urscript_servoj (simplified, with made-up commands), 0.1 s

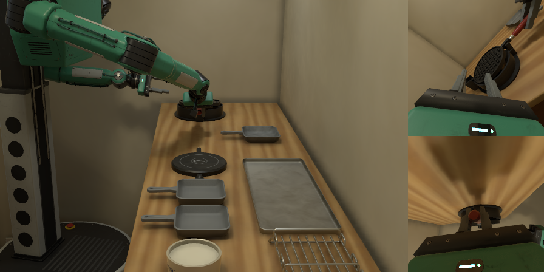R joints 74 6 -108 77 -72 32 131, 528 193 59, -12 66 -75, -97 -23 -4, 20. L joints -50 -2 16 134 -137 3 -89, 339 372 125, 97 20 -13, 1 -55 -83, 44. Torso joints 717. Base. Camera 1019 -1766 617, -22 93 -31, 97 24 1
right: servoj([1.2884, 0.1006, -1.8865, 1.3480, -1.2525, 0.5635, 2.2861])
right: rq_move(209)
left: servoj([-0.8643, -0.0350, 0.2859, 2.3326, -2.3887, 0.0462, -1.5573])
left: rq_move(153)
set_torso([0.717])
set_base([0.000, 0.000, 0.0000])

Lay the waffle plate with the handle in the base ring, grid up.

right: servoj([1.1897, 0.1185, -1.8243, 1.2983, -1.2073, 0.5537, 2.1419])
right: rq_move(255)
left: servoj([-0.8654, -0.0339, 0.2854, 2.3322, -2.3881, 0.0438, -1.5569])
set_base([0.000, 0.000, -0.0002])
